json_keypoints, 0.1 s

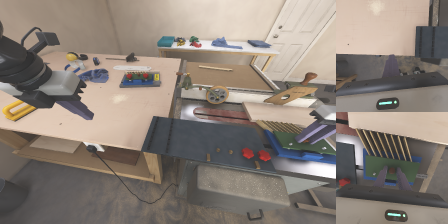R 409 -576 967, 0 0 -100, -16 -99 0, 34. L 408 260 1113, 31 0 -95, 0 -100 0, 0. Base. Head 0 44. Camera 152 0 1375, 72 0 -69, 0 -100 0
{"right": {"points": [409.0, -575.4, 1087.0, 413.5, -548.7, 967.0, 404.9, -602.4, 967.0]}, "left": {"points": [370.7, 260.4, 1227.4, 407.9, 250.1, 1113.3, 407.8, 270.1, 1113.3]}, "base": [0.0, 0.0, 0.000], "head": [-0.001, 0.767]}

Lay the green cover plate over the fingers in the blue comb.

{"right": {"points": [408.9, -575.4, 1107.0, 413.5, -548.7, 987.0, 404.9, -602.4, 987.0]}, "left": {"points": [370.7, 260.7, 1227.4, 407.8, 250.2, 1113.3, 407.8, 270.5, 1113.3]}, "base": [-0.1, 0.0, 0.000], "head": [0.001, 0.767]}
